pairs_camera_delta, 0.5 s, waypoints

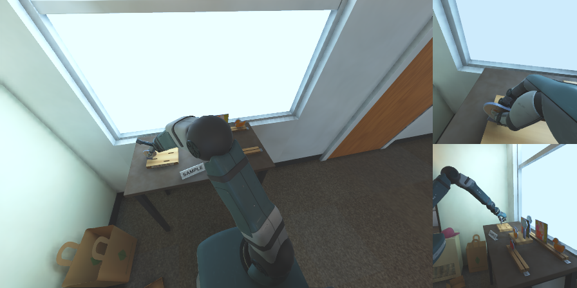R -358 51 784, -59 66 47, -5 -61 79, 0, tips 16 37 124, 24 50 125, 6 55 125. Camera 664, 0 -70 -71

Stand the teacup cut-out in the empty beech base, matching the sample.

position x=-4 y=+1 z=-1 rotation rx=-0.2 ry=-0.3 rz=+0.1 thumb thumb_x=+1 thumb_y=+11 thumb_z=-3 index index_x=-2 index_y=-7 index_z=-3 middle middle_x=+0 middle_y=-3 middle_z=-1
